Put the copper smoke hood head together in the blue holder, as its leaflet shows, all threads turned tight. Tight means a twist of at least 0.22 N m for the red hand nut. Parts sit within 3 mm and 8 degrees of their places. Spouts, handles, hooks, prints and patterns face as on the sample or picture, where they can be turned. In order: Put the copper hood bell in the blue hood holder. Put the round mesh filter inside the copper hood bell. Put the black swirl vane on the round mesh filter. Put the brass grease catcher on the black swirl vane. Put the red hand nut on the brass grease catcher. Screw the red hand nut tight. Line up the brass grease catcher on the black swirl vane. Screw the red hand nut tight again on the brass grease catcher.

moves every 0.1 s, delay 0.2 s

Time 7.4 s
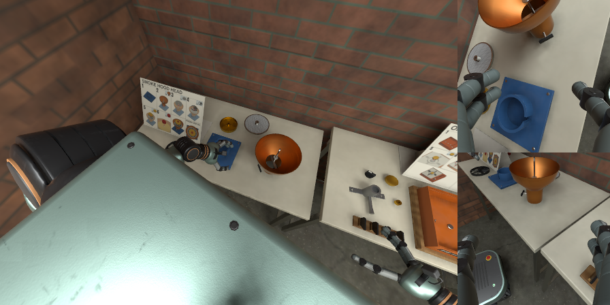C561 R618661251455547576585497553126t500425646i512574647m488574647e597596154 L499673338559575530484547413082t500554646i512455647m488455647e409617265

L533509499521527507500t500491500
L531509499518526507500t500502500i500501500m500501500
L529508500515525507500t500496499i500507499m500507499
L522506500511520505500i500501500m500501500
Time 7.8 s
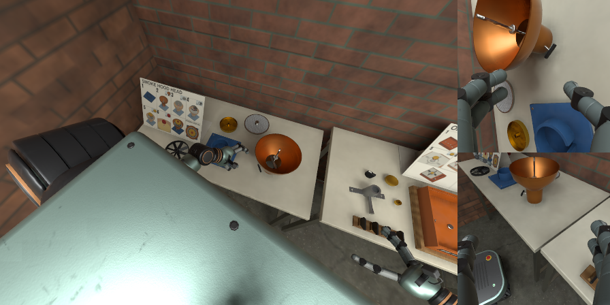C561 R617661250455547576585497553126t500425646i512574647m488574647e597596154 L513678338565570530451568445064t500543646i512462647m488462647e427625259

R499499500 L515504500507514504500
L508502499504509503500t500497500i500498500m500498500
L503500499502504501500
hold
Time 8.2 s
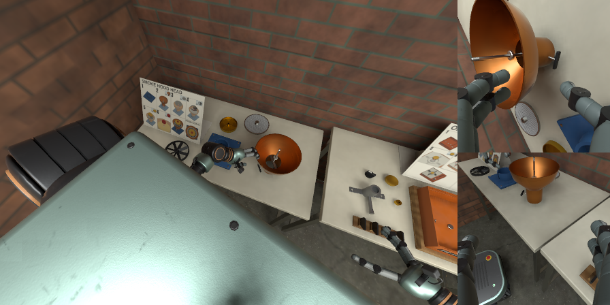C561 R617661250455547576585497553126t500425646i512574647m488574647e596596154 L524681338566571522433570475058t500540645i512464647m488464647e438628261

L499499500
L499499500500500500500
hold
L498499501t500496500i500504500m500504500
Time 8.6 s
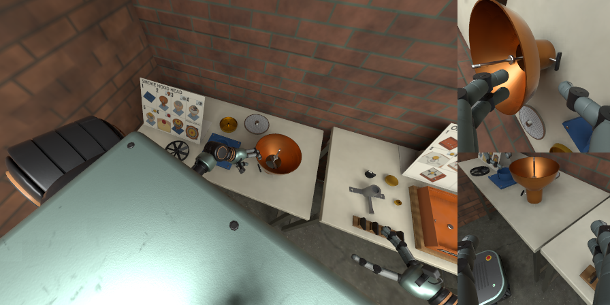C561 R618661250455547576585497553126t500425646i512574647m488574647e596596154 L525681338566572521431570479057t500538645i512463647m488463647e440629262

L498500504t500495500i500505500m500505500
L498503508t500495500i500505500m500505500
L505510508t500495500i500505500m500505500
L513517507t500495500i500505500m500505500
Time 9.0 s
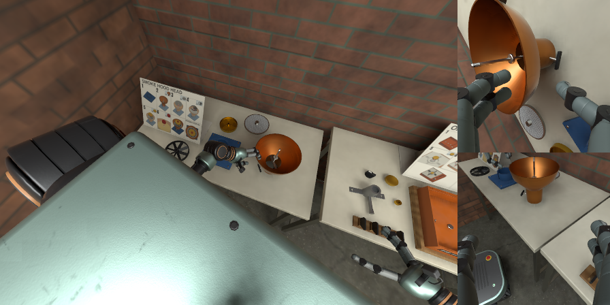C561 R618661250455547576585497553126t500425646i512574647m488574647e596596154 L525681339566572521431569479050t500534645i512467647m488467647e440629263

L519520505t500495500i500505500m500505500
L520521505t500495500i500505500m500505500
L517522505t500495500i500505500m500505500
L515522504t500495500i500505500m500505500
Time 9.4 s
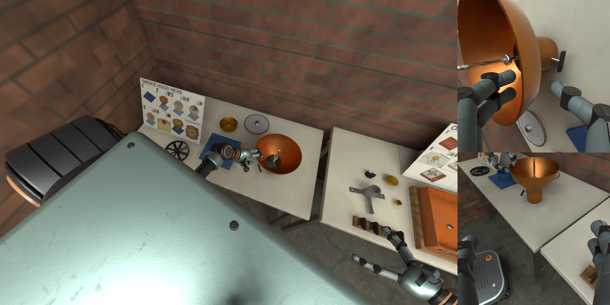C561 R618661250455547576585497553126t500425646i512574647m488574647e596596154 L532689342567572521431570479039t500529645i512472647m488472647e447630266

L512521504t500495500i500505500m500505500
L510518503t500495500i500505500m500505500
L507514502t500495500i500505500m500505500
L505509501t500495500i500505500m500505500
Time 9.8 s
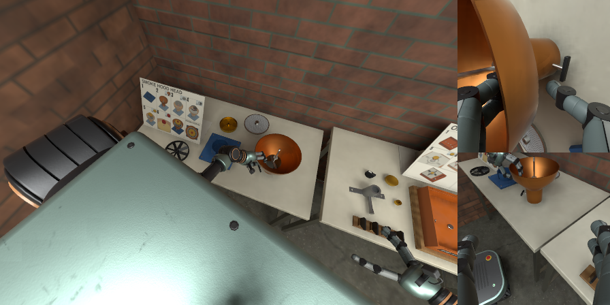C561 R617661250455547576585497553126t500425646i512574647m488574647e596596154 L538699344566572521431570479027t500522645i512478647m488478647e455630271

L502504501t500495500i500505500m500505500
Lt500495500i500505500m500505500
Lt500495500i500505500m500505500
Lt500495500i500500499m500505500
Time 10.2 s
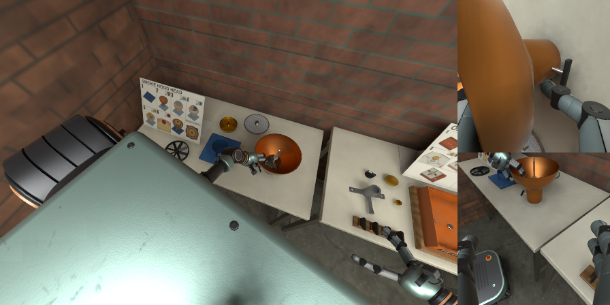C561 R617661250455547576585497553126t500425646i512574647m488574647e596596154 L540703345566572521431570479015t500516645i512484647m488484647e458630273

Lt500495500i500499500m500505500
Lt500495500i500498500m500505500
Lt500495500m500500499
Lt500499499i500501500m500502499
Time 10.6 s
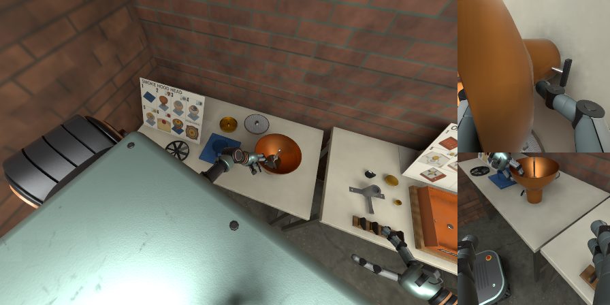C561 R617661250455547576585497553126t500425646i512574647m488574647e596596154 L540702345566572521431569479005t500510645i512485646m488489647e458630273

Lt500494496i500507498m500507497
Lt500490495i500510497m500511496
Lt500492496i500507497
Lt500490495m500511495
Lt500488494i500506498m500513495
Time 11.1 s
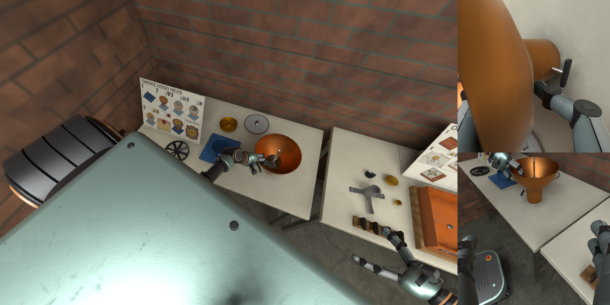C561 R617661250455547576585497553126t500425646i512574647m488574647e596596154 L540702345566572521431569479000t500506644i512489645m488490646e458630273

Li500506498
Lt500487493i500507497m500514494
Lt500485492i500509496m500516493
Lt500483491i500510496m500517492
Lt500482490i500511495m500518491
hold
hold
hold
L498499501
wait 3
L499494500
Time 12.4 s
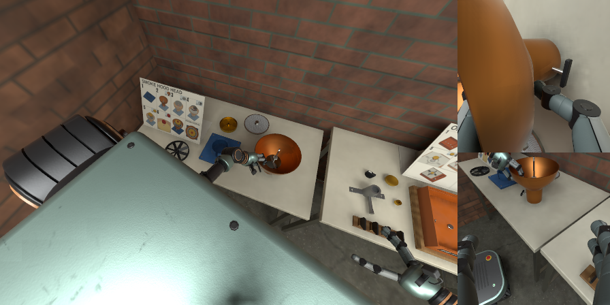C561 R617661250455547576585497553126t500425646i512574647m488574647e596596154 L540703345566572521431569479000t500506644i512490645m488491646e458630273

L499488500
L499477500
L498468500
L492464501501497498500i500507497m500514493
L483466503501494498500
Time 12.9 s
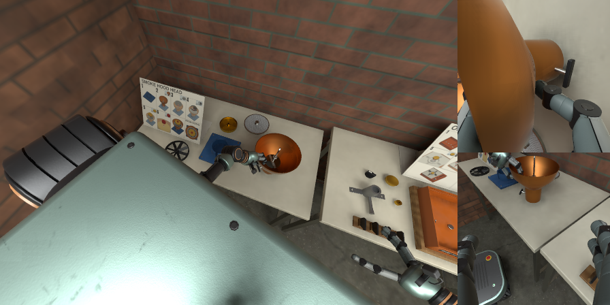C561 R617661250455547576585497553126t500425646i512574647m488574647e596596153 L540699344565573520430568478000t500508645i512492644m488493645e457630271

L472475505501489498500
L464483508502485497500
L459488509502483497500t500479488
L457488510502482497500
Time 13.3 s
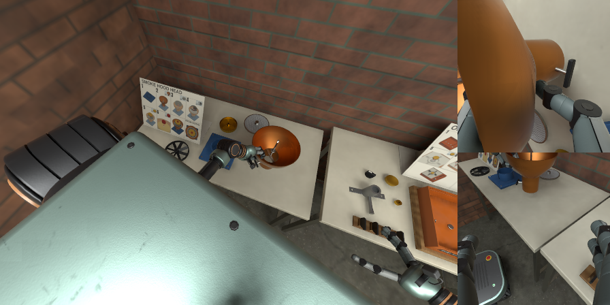C561 R617661250455547576585497553126t500425646i512574647m488574647e596596153 L533686346563573527432568472000t500508645i512492644m488493646e451630267

L456488510502481497500
L455489510502481497500
L456489510502481498500
L456491509502481498500
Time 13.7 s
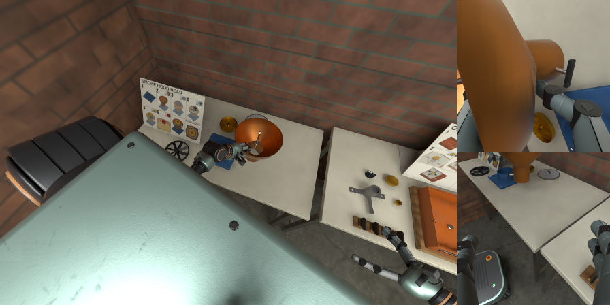C561 R617661250455547576585497553126t500425646i512574647m488574647e596596153 L515682351554572543443570456000t500508645i512492644m488494646e437628262

L456494509503481498500
L457498509503481498500
L460502509503482498500
L465504508502484498500
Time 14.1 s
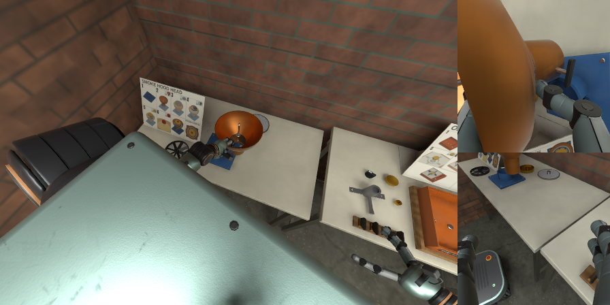C561 R618661250455547576585497553126t500425646i512574647m488574647e597596154 L496680355541571558458571443000t500508645i512492644m488494645e423624260

L472505506502487499500
L481503503502491499500
L489500501
L495499500503498500500
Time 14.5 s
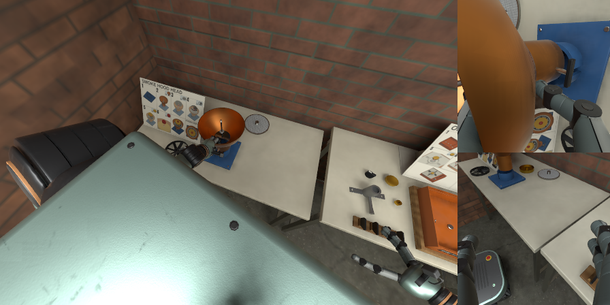C561 R618661250455547576585497553126t500425646i512574647m488574647e597596154 L481682359528570566473572435000t500508645i512492644m488494645e416620261

Li500507498m500512494
hold
L499497499503500499500
hold
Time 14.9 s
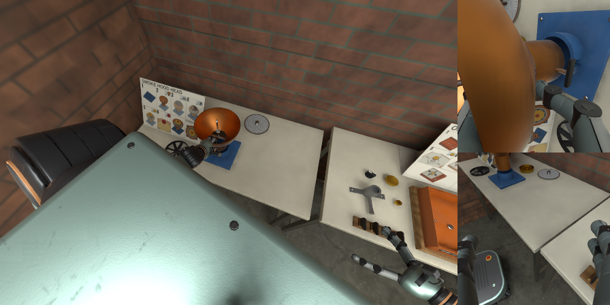C561 R618661250455547576585497553126t500425646i512574647m488574647e597596154 L478683360524569568476572435000t500508645i512492645m488494645e415620261

hold
hold
L499497499502500499500
L500499498
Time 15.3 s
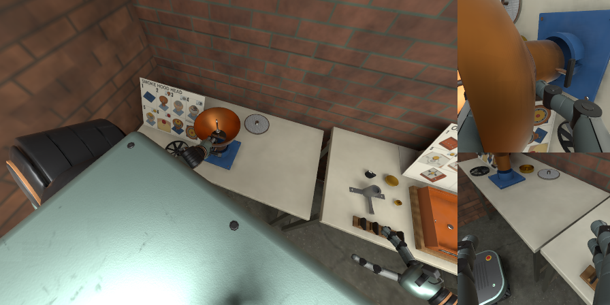C561 R618661250455547576585497553126t500425646i512574647m488574647e597596154 L478683360524569569477573436000t500508645i512492645m488494646e415620261

L502502498503499500500
L503505498
L503506498
L501507498
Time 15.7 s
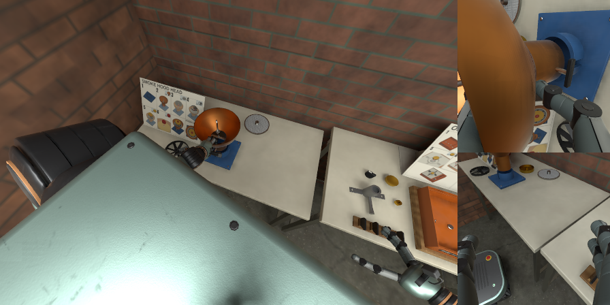C561 R618661250455547576585497553126t500425646i512574647m488574647e597596153 L478684360524568569477573436000t500508645i512492645m488494646e417621260

L500504499
L499503499t500478487i500506497
L499503498
L499502499
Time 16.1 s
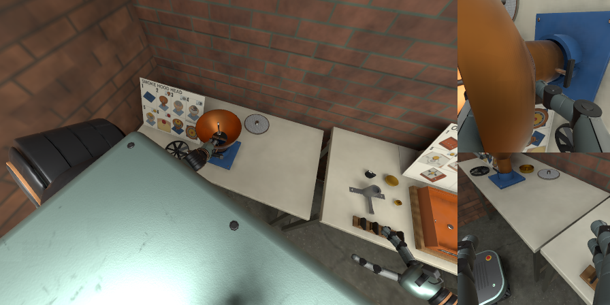C561 R618661250455547576585497553126t500425646i512574647m488574647e596596154 L480687360524568570477574436000t500508645i512492645m488494646e420622259

hold
hold
L499497500
L499494500
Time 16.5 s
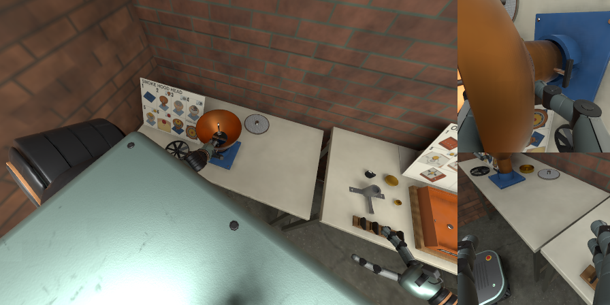C561 R618661251455547576585497553126t500425646i512574647m488574647e597597154 L480688360524567570477574437000t500507644i512491645m488493646e421622259

L499489500
L499484499
L500485499
L499491498
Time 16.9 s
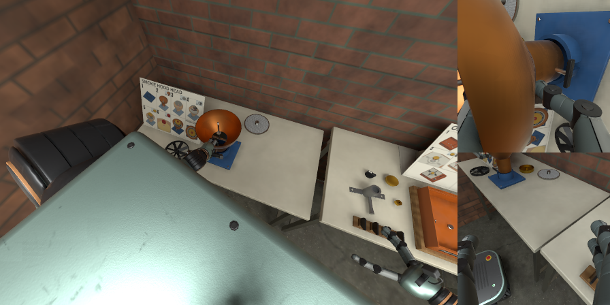C561 R618661250455547576585497553126t500425646i512574647m488574647e597596153 L479686359523568570477573436000t500507645i512491645m488493646e419622259

L499495499
hold
hold
hold
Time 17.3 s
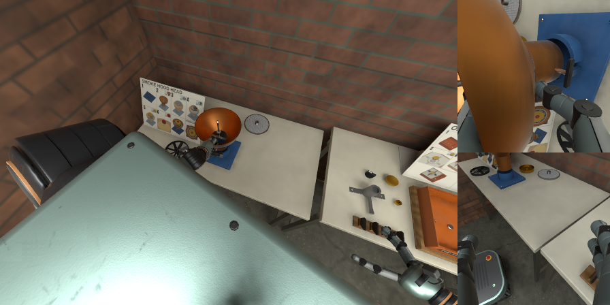C561 R618661250455547576585497553126t500425646i512574647m488574647e597596154 L479684360524568569477573436000t500507645i512491645m488493646e418621259

hold
hold
L500496498
L500496498
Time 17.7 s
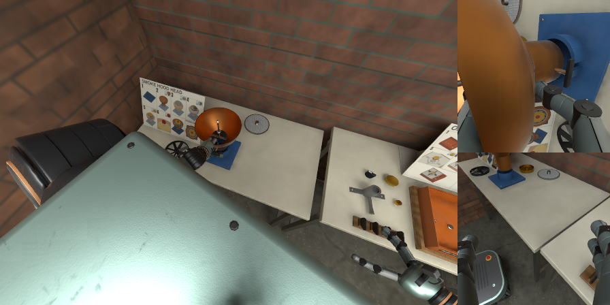C561 R618661250455547576585497553126t500425646i512574647m488574647e597596153 L480684360524568569477573436000t500507645i512491645m488493646e418621259

hold
hold
L499501499
L499505499501500500500
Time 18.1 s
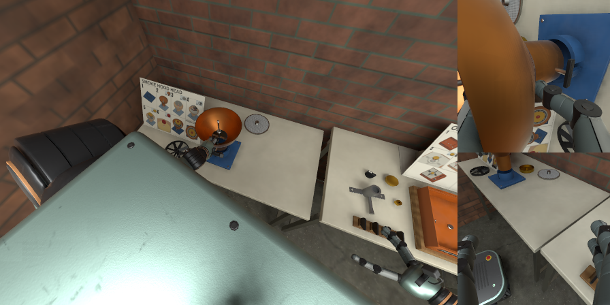C561 R618661250455547576585497553126t500425646i512574647m488574647e597596154 L480683359524568569477573436000t500507645i512491645m488493646e418621259

L499507499
L499507499
L499505499
L499503498
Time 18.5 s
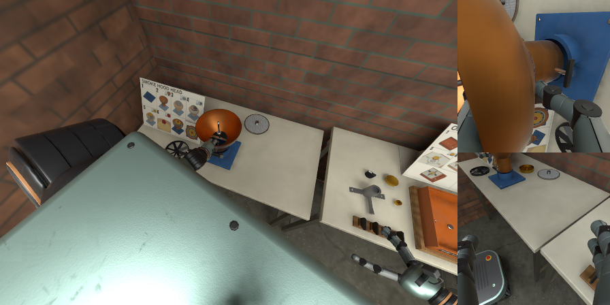C561 R618661250455547576585497553126t500425646i512574647m488574647e597596154 L480687360523569569476573435000t500507645i512491645m488493646e419622259

L499504499t500478486
L499504500
hold
L499502501500500500500
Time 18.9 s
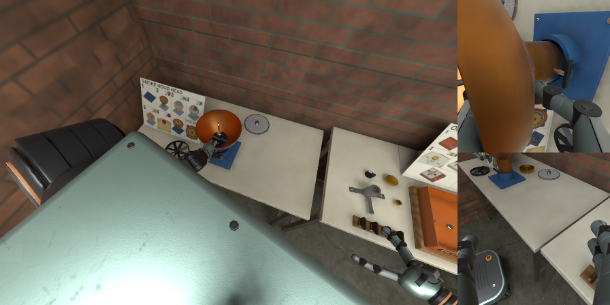C561 R618661251455547576585497553126t500425646i512574647m488574647e597597154 L480688360523568570477574437000t500507644i512491645m488493646e421623260

hold
hold
L499499501
L499497500
L499495500
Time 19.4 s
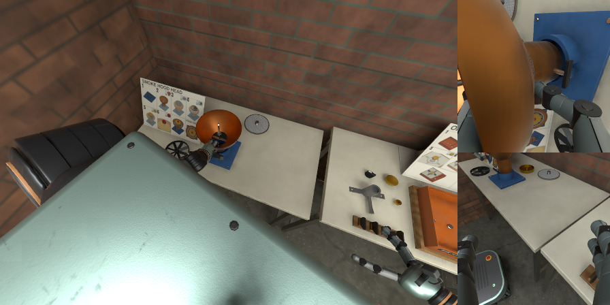C561 R618661251455547576585497553126t500425646i512574647m488574647e597597154 L480688360523568570476574437000t500506644i512491645m488492646e421623259

L499493499
L500494497
hold
L499499497
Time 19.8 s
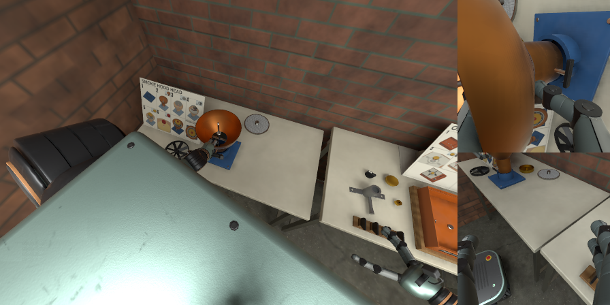C561 R618661250455547576585497553126t500425646i512574647m488574647e597596153 L480687359523569569476573436000t500507644i512491645m488493645e420622259

L499501498
L499503499
L500502500
L499502499
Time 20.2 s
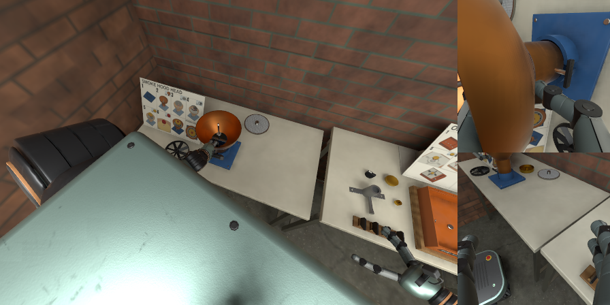C561 R618661250455547576585497553126t500425646i512574647m488574647e597596154 L480688359523569569476573435000t500507644i512491645m488493645e420622259

L499501499
hold
hold
L499503499
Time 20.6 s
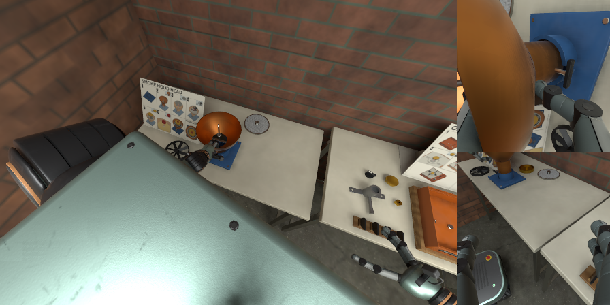C561 R618661250455547576585497553126t500425646i512574647m488574647e597596153 L480690359523569569476572435000t500507644i512491645m488493645e421623259

L499509499
L499513498
L500514499
L499511499
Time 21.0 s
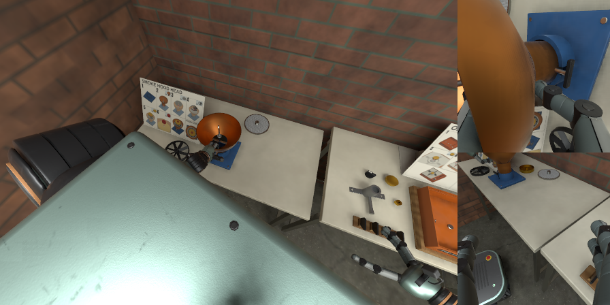C561 R618661250455547576585497553126t500425646i512574647m488574647e597596154 L480694359523569569476573435000t500507644i512491645m488493645e422623259

L499506499
L499501498
hold
hold
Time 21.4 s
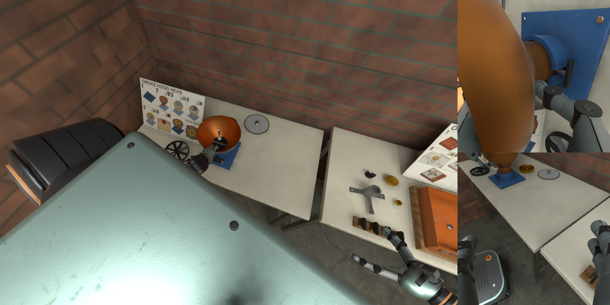C561 R618661250455547576585497553126t500425646i512574647m488574647e597596154 L480698359523569569476573436000t500507644i512491645m488493645e425624259

hold
L499501500500500500500t500488494i500503499m500506498
Lt500501500i500501500m500501500
L498501500500500500500t500502500i500499500m500499500
L498501499t500502500i500497500m500497500
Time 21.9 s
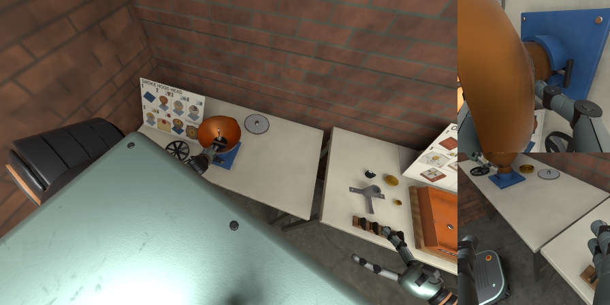C561 R618661250455547576585497553126t500425646i512574647m488574647e597597154 L480699359523569569476573436000t500507644i512491645m488493645e425624260

L498498497t500503500i500496500m500496500
L497495494t500509500i500491500m500490500
L496489492t500518500i500481501m500481500
L495485490t500523501i500475501m500475500
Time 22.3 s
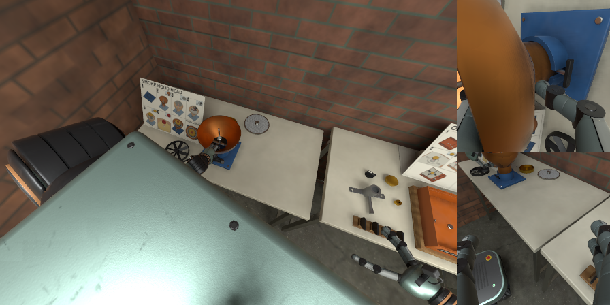C561 R618661250455547576585497553126t500425646i512574647m488574647e596597154 L480698359523569568476572435004t500510645i512488645m488490646e425624260

L494482488t500518501i500481501m500482501
L494480486i500492500
L494478484i500499500
L492477481
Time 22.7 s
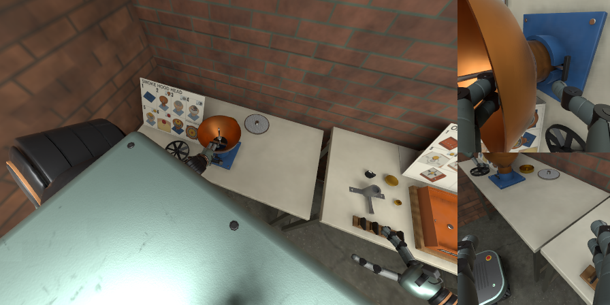C561 R618661251455547576585497553126t500425646i512574647m488574647e597597154 L478692355523569569476572435049t500533646i512465646m488467646e421622256

L491476478
L492476478
L492477483499496498500
L493478491499491495500
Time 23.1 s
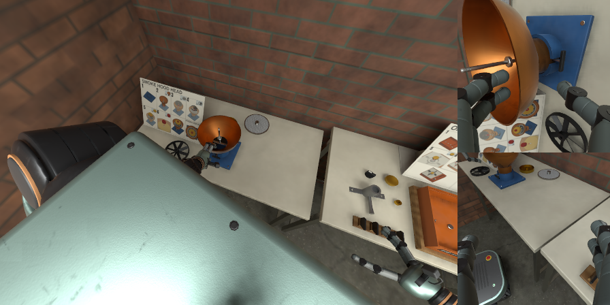C561 R618661250455547576585497553126t500425646i512574647m488574647e597597154 L476683346523569569476573435055t500536646i512464646m488464647e413616249

L495482504497486492500
L496485514496481490500
L497486522495476488500
L498485524495474486500
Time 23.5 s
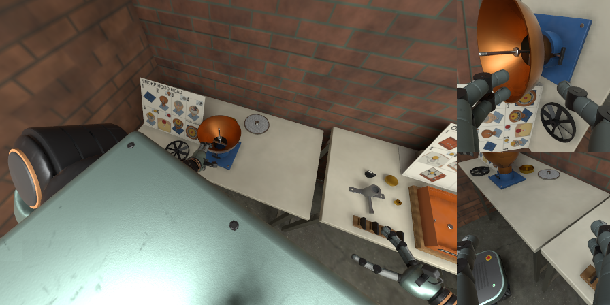C561 R618661251455547576585497553126t500425646i512574647m488574647e597597154 L473673343520569570489572431055t500536646i512464646m488464647e409613246

L498485525495473485500
L497485524494474486500
L497485522495476487500
L498487519496479489500
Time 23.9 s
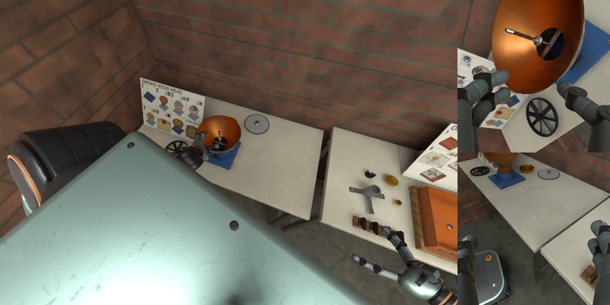C561 R618661250455547576585497553126t500425646i512574647m488574647e597596154 L472667352507571570530565430055t500536646i512464646m488464647e412617255

L498491514497484492500
L498494508498490495500
L498497503499495497500
hold
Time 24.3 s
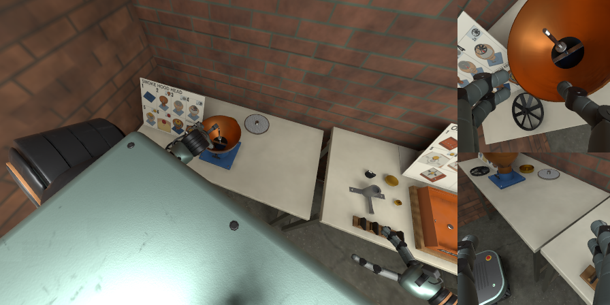C561 R618661250455547576585497553126t500425646i512574647m488574647e597596154 L471662360499575566560553440055t500536646i512464646m488464647e415620266

L499499500
hold
B501501499
B506504491
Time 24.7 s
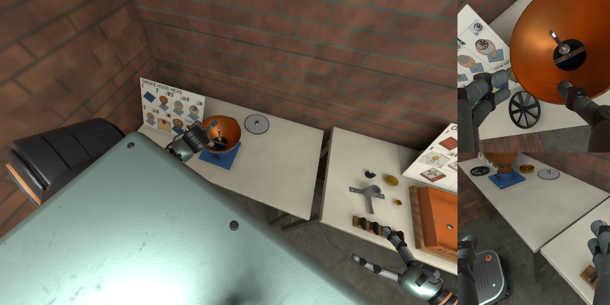C561 R618661250455547576585497553126t500425646i512574647m488574647e597596154 L470662362498576565564551443055t500536646i512464646m488464647e415620268

B516511477
B528520461
B538526448
B546531437
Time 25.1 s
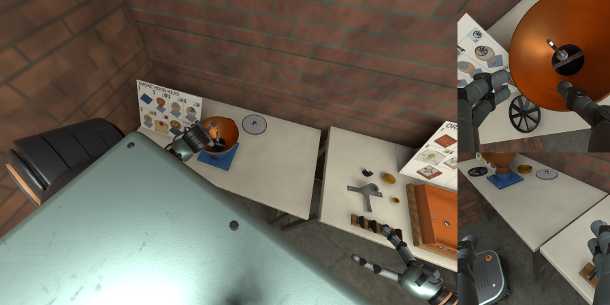C561 R618661251455546576585496553126t500425646i512574647m488574647e597597156 L471661363498576565564551443055t500536646i512464646m488464647e415620271

B550532433
B550533432
B547530435
B541526442
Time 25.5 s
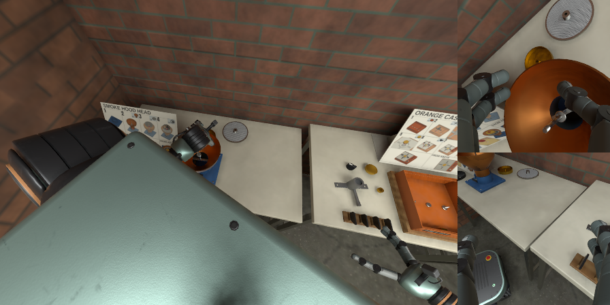C561 R618660251455547576585497553126t500425646i512574647m488574647e598597154 L471662362498576565564551443055t500536646i512464646m488464647e416620269

B534522452
B523516467
B511508483
hold
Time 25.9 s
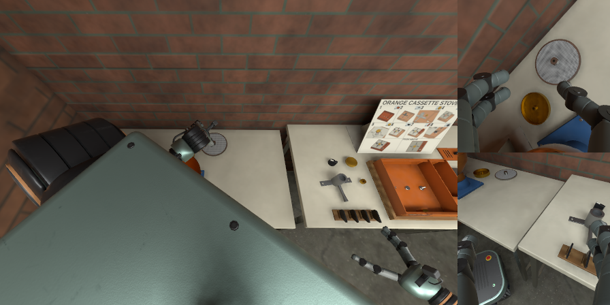C561 R617661250455547576585497553126t500425646i512574647m488574647e596596152 L470662361498576565564551443055t500536646i512464646m488464647e414620267

hold
hold
hold
hold
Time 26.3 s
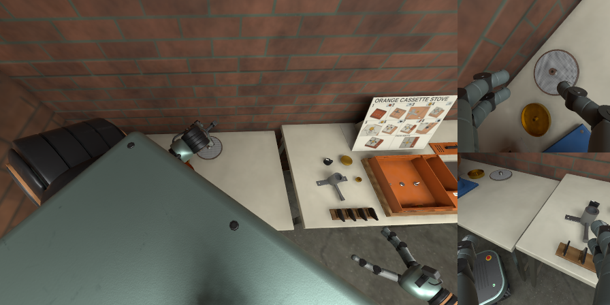C561 R617660250455547576585497553126t500425646i512574647m488574647e597596153 L470661361498576565564551443055t500536646i512464646m488464647e414620268

hold
hold
hold
hold
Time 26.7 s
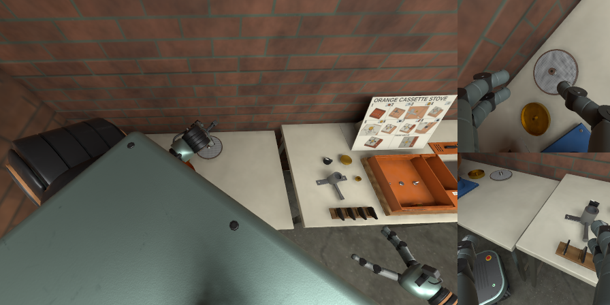C561 R618661250455547576585497553126t500425646i512574647m488574647e596597154 L470662361498576565564551443055t500536646i512464646m488464647e415620268

L499505501499497498500
L499513506496493497500
L498526512492487494500
L497536517490482491500
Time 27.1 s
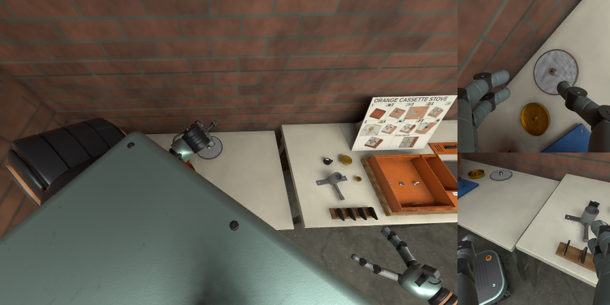C561 R618661251455547576585497553126t500425646i512574647m488574647e597596154 L470662362497576564566550443055t500536646i512464646m488464647e415620269

L497544521488479490500
L497547522487477489500
L497548522486476488500
L496548522486476488500
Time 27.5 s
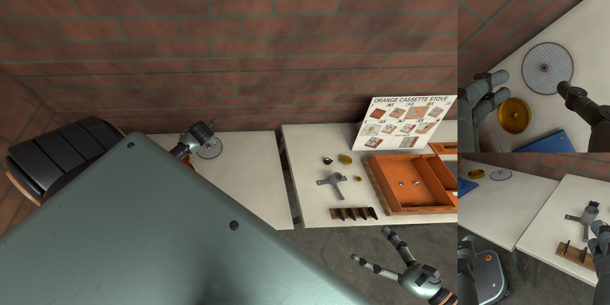C561 R618661250455547576585497553126t500425646i512574647m488574647e597596154 L469678369492585551583534456055t500536646i512464646m488464647e423624277

L496546521487477489500
L496542518488479490500
L496535515490483491500
L496526511493487493500
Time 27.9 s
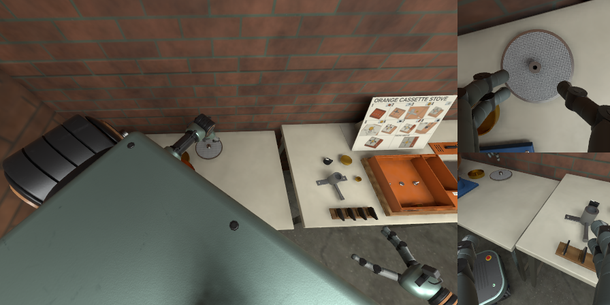C561 R618661250455547576585497553126t500425646i512574647m488574647e597596154 L468699378494595530598512484055t500536646i512464646m488464647e434624293

L497517506496491496500
L498508502498496498500
hold
hold
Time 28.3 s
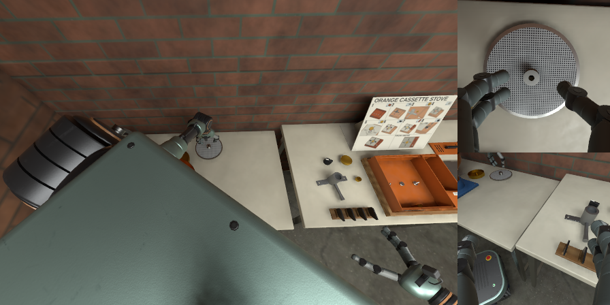C561 R617661250455547576585497553126t500425646i512574647m488574647e596596153 L467711383499598518600500505055t500536646i512464646m488464647e442621304

hold
hold
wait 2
L499500500
hold
